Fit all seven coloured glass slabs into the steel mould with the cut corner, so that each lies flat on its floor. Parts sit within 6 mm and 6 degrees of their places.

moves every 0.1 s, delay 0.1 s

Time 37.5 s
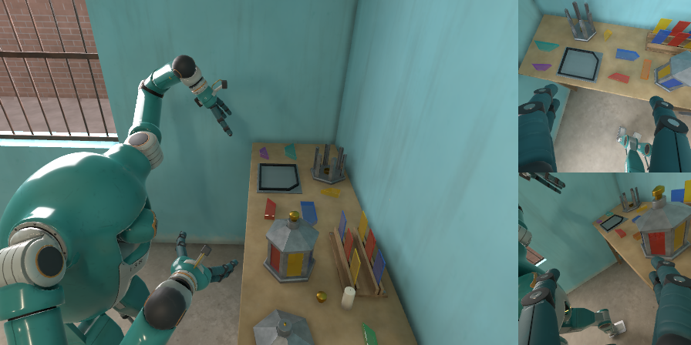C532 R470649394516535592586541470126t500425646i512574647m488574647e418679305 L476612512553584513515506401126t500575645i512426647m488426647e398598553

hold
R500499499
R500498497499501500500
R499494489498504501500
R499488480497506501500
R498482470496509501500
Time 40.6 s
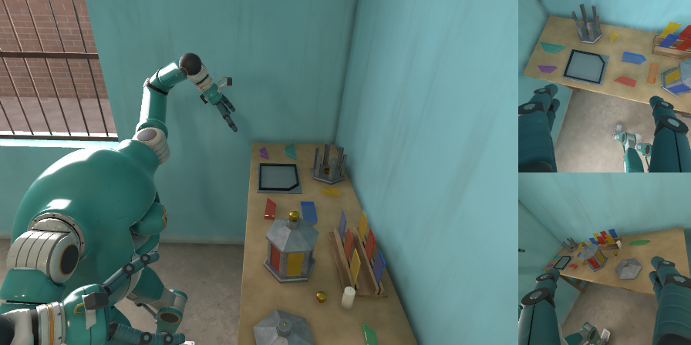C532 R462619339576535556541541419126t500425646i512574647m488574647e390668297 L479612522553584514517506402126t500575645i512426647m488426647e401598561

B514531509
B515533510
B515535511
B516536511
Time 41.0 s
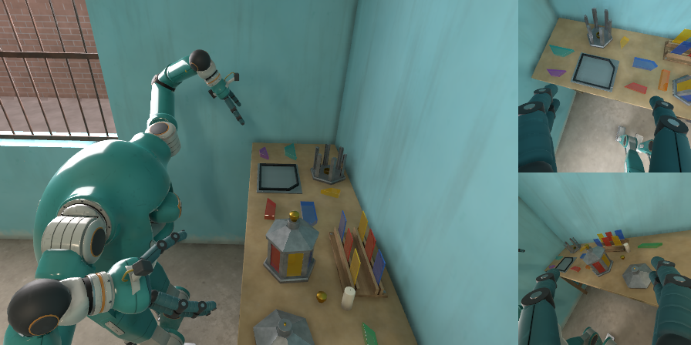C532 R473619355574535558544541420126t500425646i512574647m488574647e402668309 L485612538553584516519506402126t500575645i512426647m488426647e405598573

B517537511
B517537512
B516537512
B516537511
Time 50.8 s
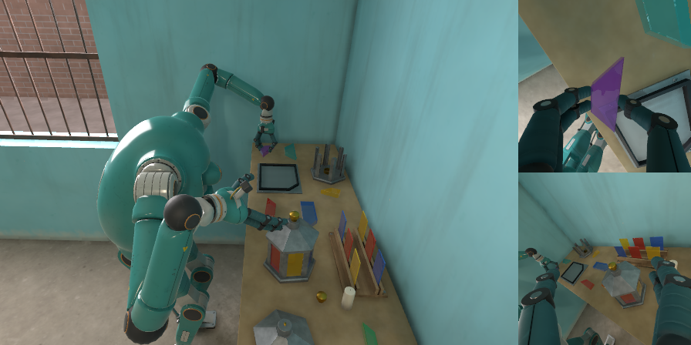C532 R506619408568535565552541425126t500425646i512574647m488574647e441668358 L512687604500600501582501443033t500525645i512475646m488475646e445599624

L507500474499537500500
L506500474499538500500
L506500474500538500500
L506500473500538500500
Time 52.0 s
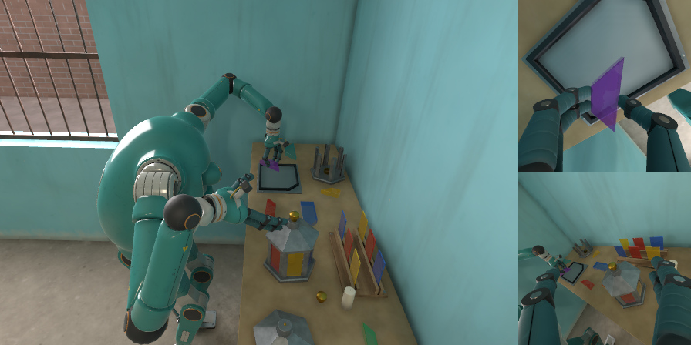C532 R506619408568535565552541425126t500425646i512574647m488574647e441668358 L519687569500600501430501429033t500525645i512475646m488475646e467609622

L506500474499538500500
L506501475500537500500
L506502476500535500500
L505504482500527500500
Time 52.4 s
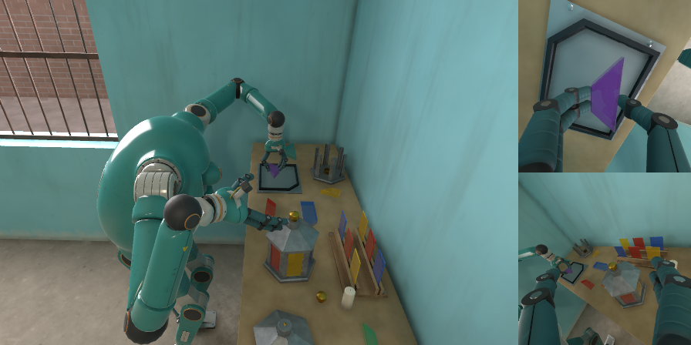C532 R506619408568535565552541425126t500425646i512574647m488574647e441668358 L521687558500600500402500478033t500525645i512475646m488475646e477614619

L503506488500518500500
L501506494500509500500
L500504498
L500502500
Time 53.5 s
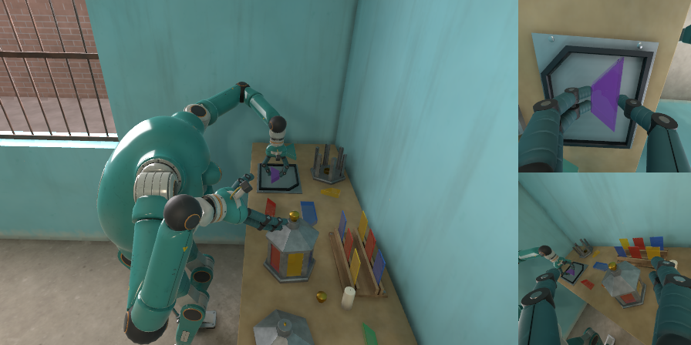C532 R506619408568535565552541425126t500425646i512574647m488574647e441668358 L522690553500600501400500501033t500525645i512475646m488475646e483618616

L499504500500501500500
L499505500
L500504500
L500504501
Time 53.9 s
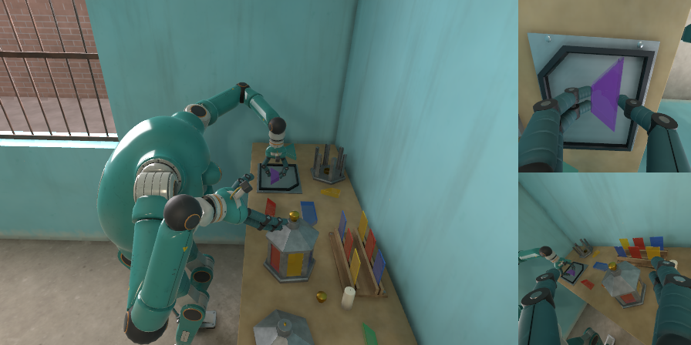C532 R506619408568535565552541425126t500425646i512574647m488574647e441668358 L522692553500600500400500502033t500525645i512475646m488475646e483618616

L500504501
L500504500
L500505500
L500505500e502499498
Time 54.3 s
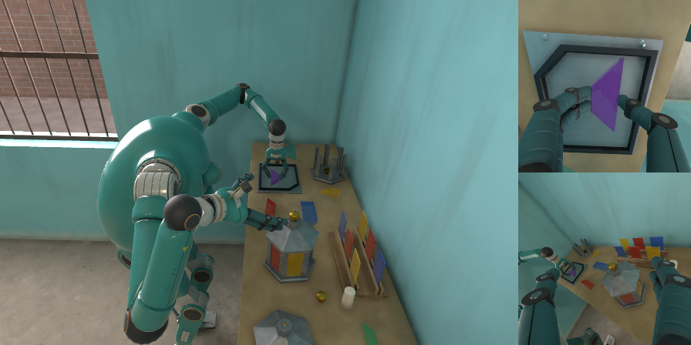C532 R506619408568535565552541425126t500425646i512574647m488574647e441668358 L522694553500600501400500502033t500525645i512475646m488475646e483619616

L500505500
L500504500
L499505500t500486495i500512497m500512497
L500503500t500495499i500504499m500504499
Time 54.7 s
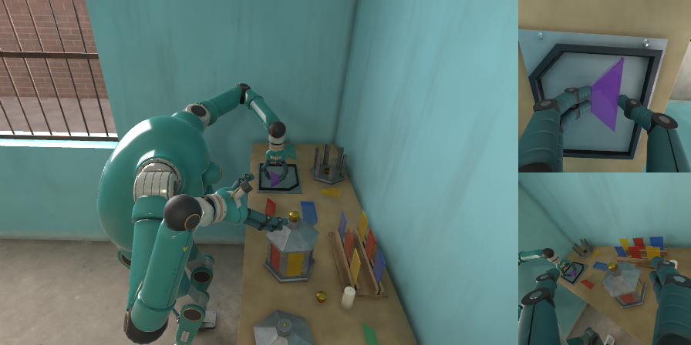C532 R506619408568535565552541425126t500425646i512574647m488574647e441668358 L522696553500600501400500502033t500526645i512475646m488475646e483619615

Lt500501500i500499500m500499500
Lt500502500i500498500m500498500
Lt500503500i500497500m500497500
hold
Li500498500m500498500
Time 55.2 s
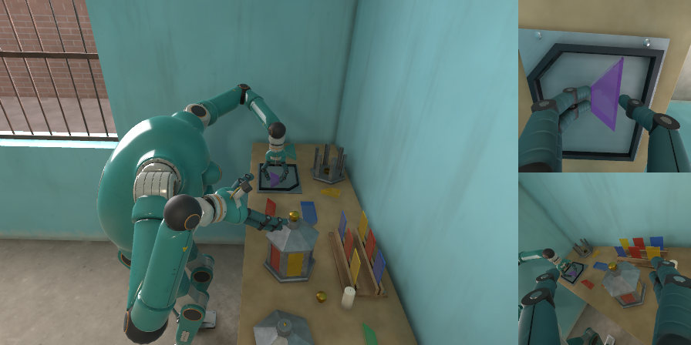C532 R506619408568535565552541425126t500425646i512574647m488574647e441668358 L522697553500600501400500502040t500529645i512472647m488472647e483620615

Lt500501500
Lt500501500i500499500m500499500
Li500499500
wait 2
L500497500
L500492500t500504500i500496500m500496500
L500482499t500513500i500488500m500487500
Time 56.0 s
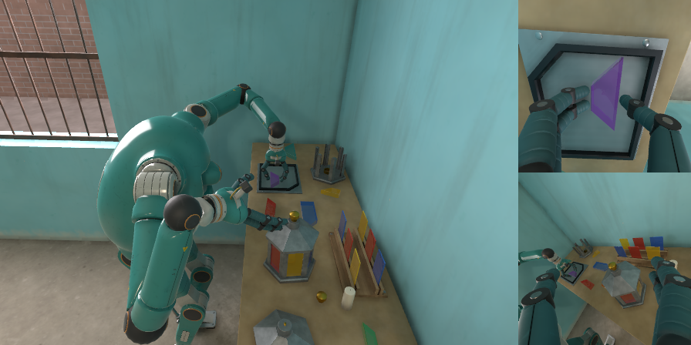C532 R506619408568535565552541425126t500425646i512574647m488574647e441668358 L522696553500600500400500502043t500530645i512470647m488471647e483619615

L502473495499500498500t500515500i500485500m500485500
L509474484496500492500
L516482472493500487500
L525491459490500486500
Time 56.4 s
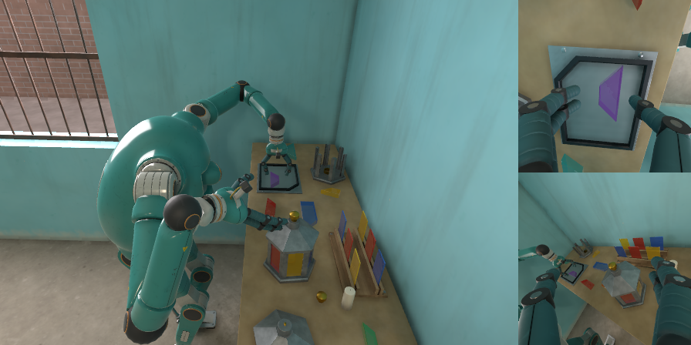C532 R506619408568535565552541425126t500425646i512574647m488574647e441668358 L525686548508600496400508502071t500545645i512457647m488457647e483616616

L531497450489500487500
L533500446492500491500e536514475
L534499445495500496500e543512464
L535499444499500503500e548511451
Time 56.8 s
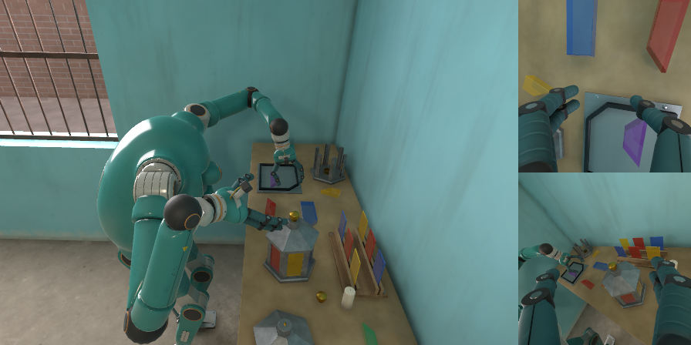C532 R506619408568535565552541425126t500425646i512574647m488574647e441668358 L537684525523596483403523500073t500546645i512455647m488456647e493621608

L535501445503500509500e549508438
L531502451508500513500
L525505458512500515500
L517509470510500512500
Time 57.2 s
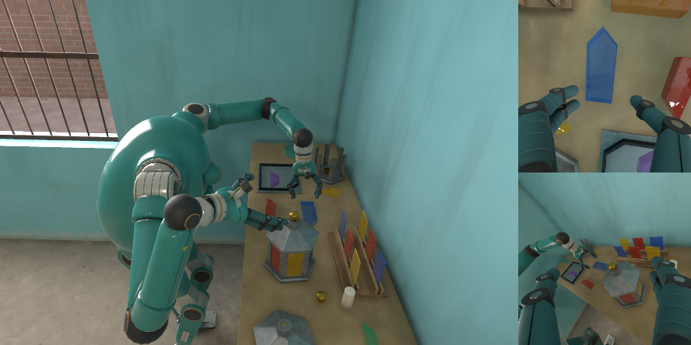C532 R506619408568535565552541424126t500425646i512574647m488574647e441668358 L549685505511599489401512501073t500546645i512455647m488456647e513624581

L509514484506500507500
L504513495
L501509499
L501505500500500500500
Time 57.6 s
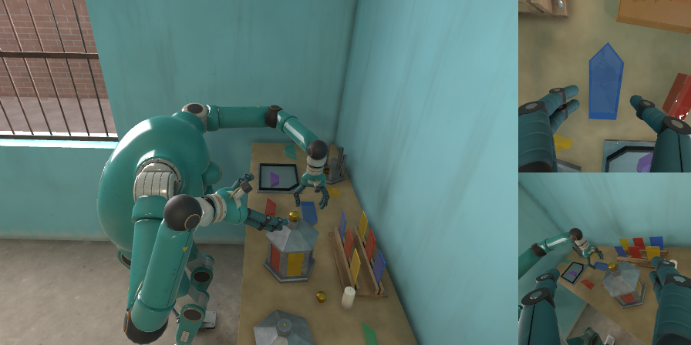C532 R506619408568535565552541425126t500425646i512574647m488574647e441668358 L554690496500600500400500501073t500546645i512455647m488456647e519626563

hold
L500501500
hold
hold
hold
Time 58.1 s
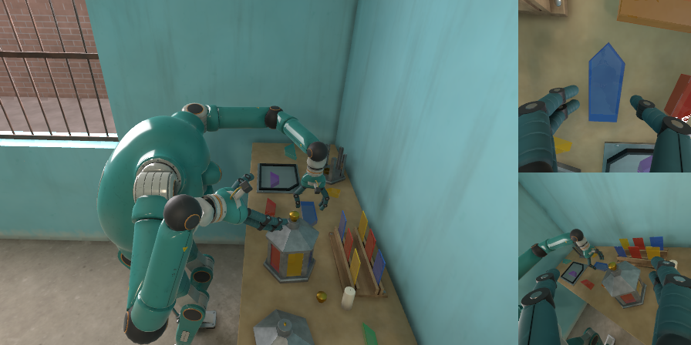C532 R506619408568535565552541425126t500425646i512574647m488574647e441668358 L554691496499600501400499502073t500546645i512455647m488456647e519627563

L500503500500501499500
L500507501
L500512501
L500515500499501500500t500497500i500503500m500502500
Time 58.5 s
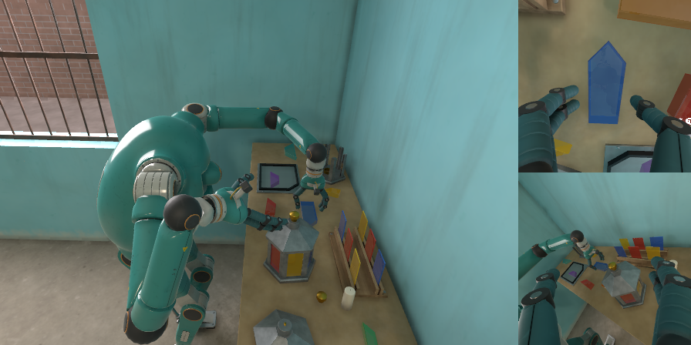C532 R506619408568535565552541425126t500425646i512574647m488574647e441668358 L554693496500600501400500502073t500546645i512455647m488456647e519628563

L500513499t500494500i500504500m500504500
L500509500500500500500t500498500i500502500m500502500
Lt500493500i500505500m500506500
Lt500501500i500500499m500500499
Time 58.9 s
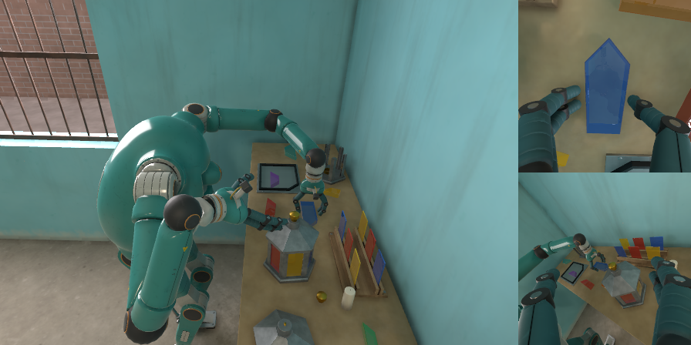C532 R506619408568535565552541425126t500425646i512574647m488574647e441668358 L554698496500600500400500503067t500542645i512458647m488458647e518630563

Lt500497500i500504500m500504500
Lt500495500i500505500m500505500
Lt500495500
Lt500495500i500505500m500505500
Lt500501500i500505500m500505500
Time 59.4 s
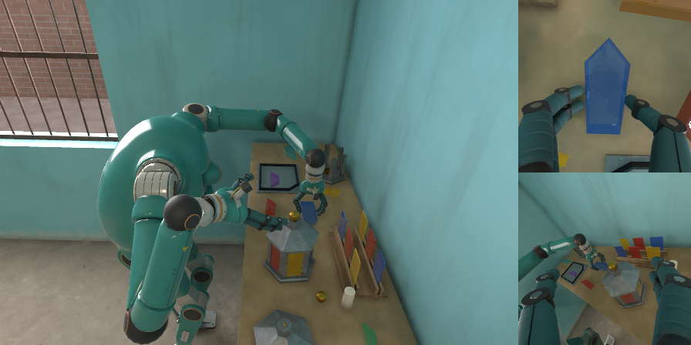C532 R506619408568535565552541425126t500425646i512574647m488574647e441668358 L554698496500600500400500503056t500537645i512463647m488464647e518631563

Lt500501500i500505500m500505500
Lt500499500i500501500m500501500
Lt500490498i500504499m500504499
Lt500482496i500509498m500509498
Lt500478495i500514497m500514497
hold
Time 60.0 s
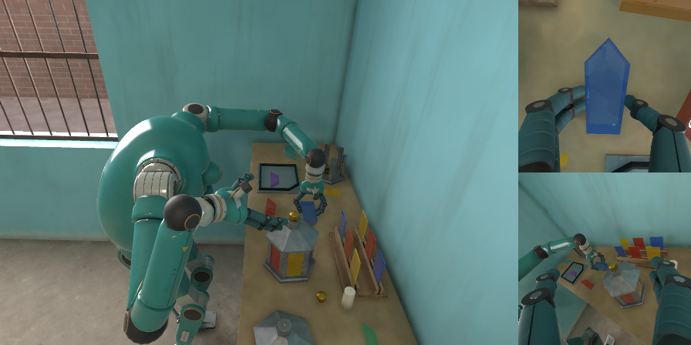C532 R506619408568535565552541425126t500425646i512574647m488574647e441668358 L554698496500600500400500503050t500534645i512467646m488467646e518631563

Lt500479495i500516497m500516497
hold
Lt500480495
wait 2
L500497500
L500493500
L500482501500499500500
L498473505500496500500
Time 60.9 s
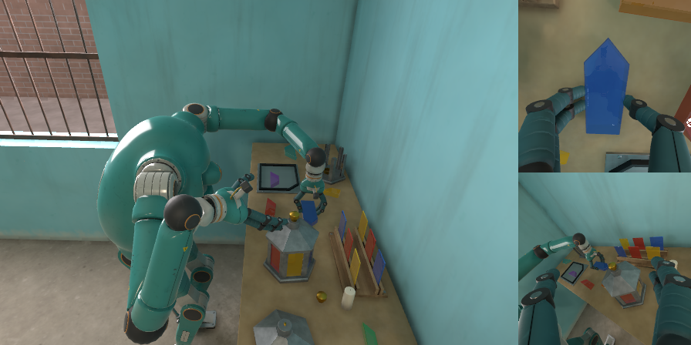C532 R506619408568535565552541425126t500425646i512574647m488574647e441668358 L554696496500600500400500503050t500534645i512467647m488467647e519630563

L495473515500487500500
L492481525500478500500
L490489533500472501500
L489495537500468501500
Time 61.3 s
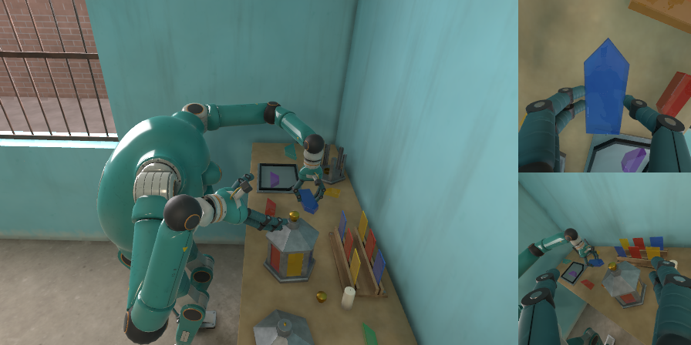C532 R506619408568535565552541425126t500425646i512574647m488574647e441668358 L552686504501600500402501479050t500534645i512467647m488467647e517625570

L489497538500466500500
L488498538500466501500
L488498538501466501500
L489499538501466501500
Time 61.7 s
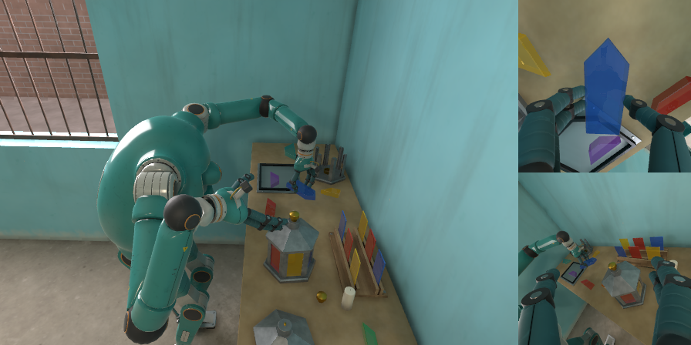C532 R506619408568535565552541425126t500425646i512574647m488574647e441668358 L547686521500600500425500434050t500534645i512467647m488467647e511623586

L489499538500467500500
L488499539500467500500
L488499538500466501500
L488499538500466501500e475490524
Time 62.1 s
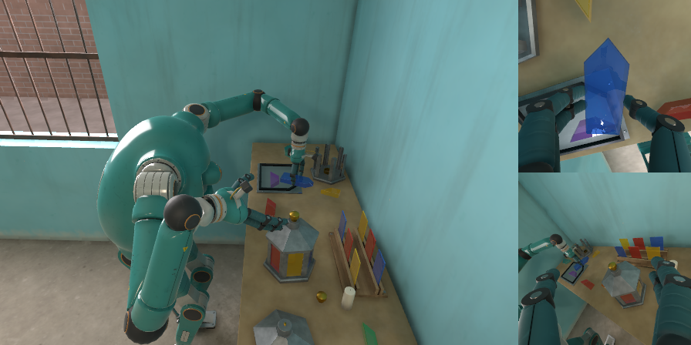C532 R506619408568535565552541425126t500425646i512574647m488574647e441668358 L543686539501600500468500405050t500534645i512467647m488467647e501621600

L489498538501466501500
L489498538501466500500
L488499538500466500500
L488499538500467501500
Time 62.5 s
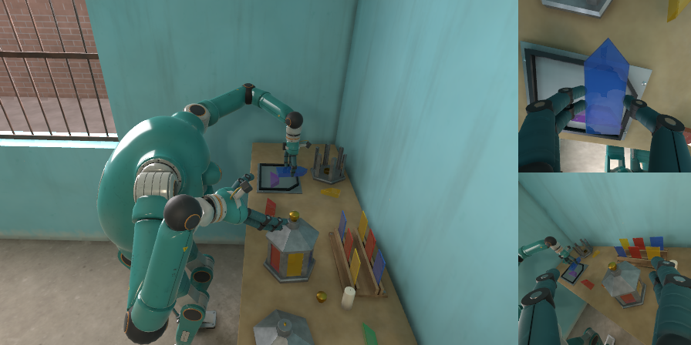C532 R506619408568535565552541425126t500425646i512574647m488574647e441668358 L539686556500600500519500402050t500534645i512467647m488467647e490618610

L489500537500467501500
L490501535500469500500
L492503526501477500500
L495505515501487500500
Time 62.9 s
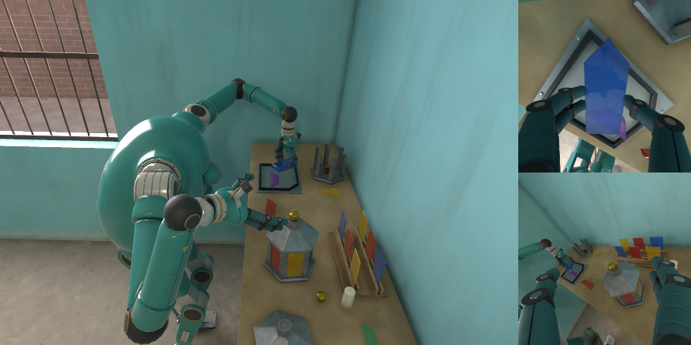C532 R506619408568535565552541425126t500425646i512574647m488574647e441668358 L535686572500600500562500422050t500534645i512467647m488467647e478614618

L498505507500494500500
L500503502
L500501500
hold
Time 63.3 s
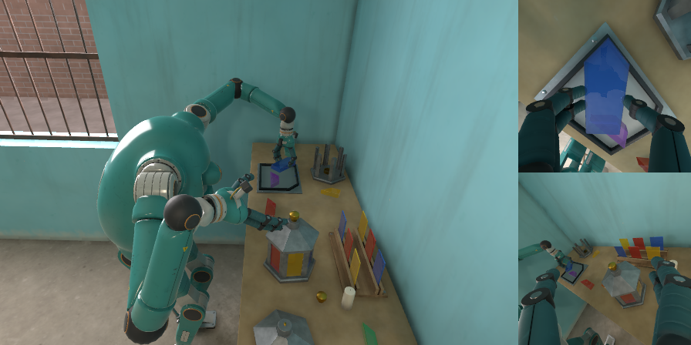C532 R506619408568535565552541425126t500425646i512574647m488574647e441668358 L534689574500600500569500427050t500534645i512467647m488467647e475614620

L500500500
hold
hold
hold
L499499499501500499500
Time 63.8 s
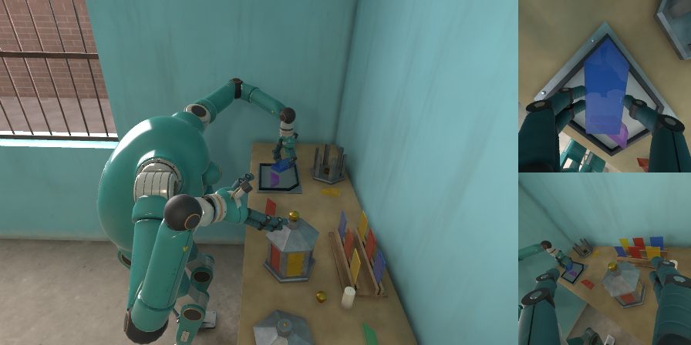C532 R506619408568535565552541425126t500425646i512574647m488574647e441668358 L534689575500600500569500427050t500534645i512467647m488467647e475614620

L498500498502500498500
L498500498
L498500499501499499500
L499501500
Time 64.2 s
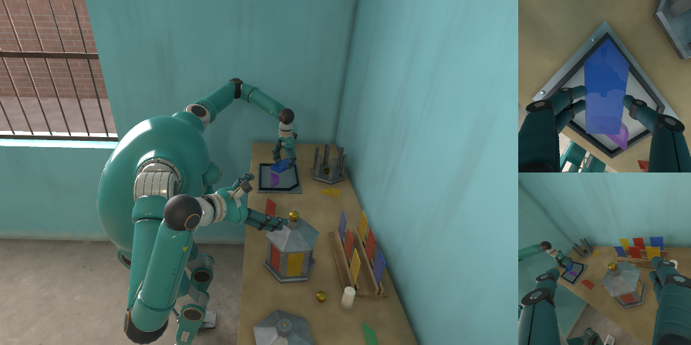C532 R506619408568535565552541425126t500425646i512574647m488574647e441668358 L533689574502600502569500427050t500534645i512467647m488467647e475614620

L500503500
L500504499
L500504499
L500504500
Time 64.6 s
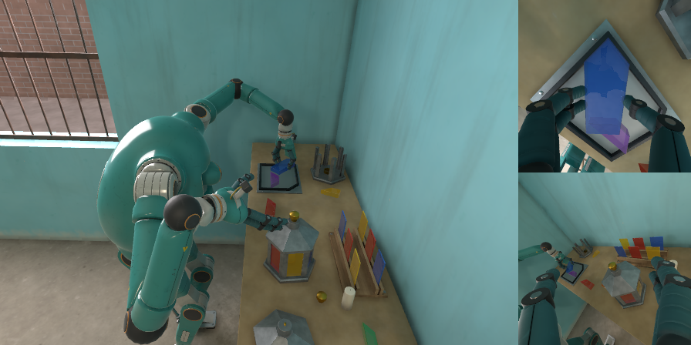C532 R506619408568535565552541425126t500425646i512574647m488574647e441668358 L533691574502600502569500428050t500534645i512467647m488467647e475615620

L500504500
L500504500
L500504500
L500504500
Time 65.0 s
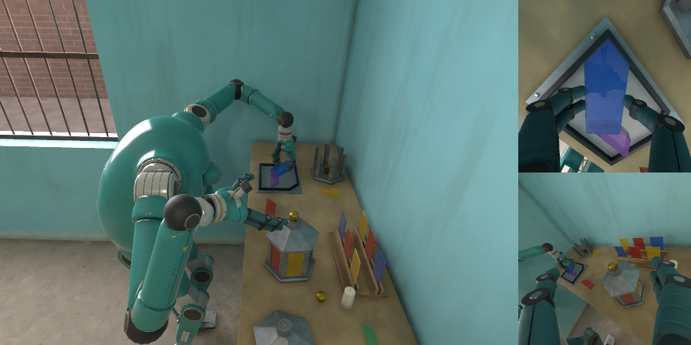C532 R506619408568535565552541425126t500425646i512574647m488574647e441668358 L533693574502600502569500428050t500534645i512467647m488467647e476616620

L500504500
L500504500
L499504500
L499504500t500490498i500508498m500508498
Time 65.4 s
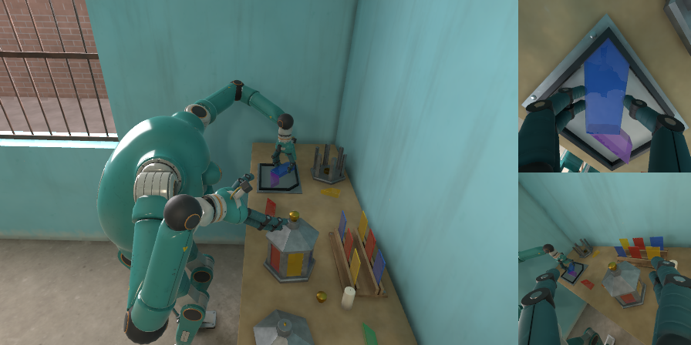C532 R506619408568535565552541425126t500425646i512574647m488574647e441668358 L533696574502600502569500428050t500534645i512467647m488467647e476617619

Lt500499500i500501500m500501500
L500500500t500501500i500498500m500498500
Lt500502500i500497500m500497500
L500500500t500503500i500496500m500496500
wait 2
